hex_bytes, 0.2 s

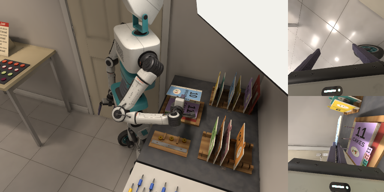R 224 884 974, 32 24 92, -8 97 -23, 4. L -380 1468 1405, -32 94 -12, 87 34 36, 128. Base. Camera 1860, -1 67 75, 100 2 0

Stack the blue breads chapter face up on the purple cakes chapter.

800800800800800800FFF80080080080080080000080080079A
